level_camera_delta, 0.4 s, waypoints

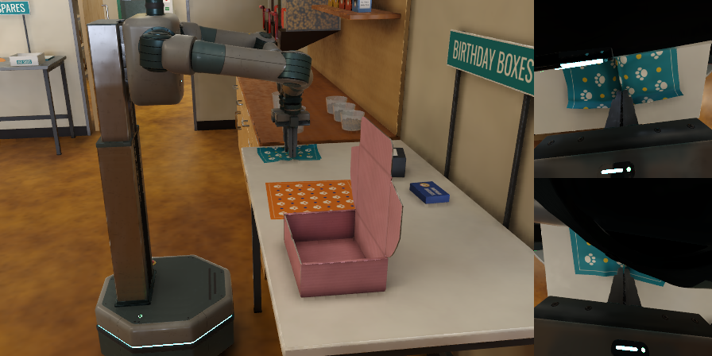R 89 651 1951, 0 100 0, 99 0 13, 2. L 76 661 2051, 0 100 0, -99 0 -13, 2. Base. Camera 1474, -1 36 93, 100 1 0

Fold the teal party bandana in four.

R527452504500500500499 L527446504500498501501 B500500500
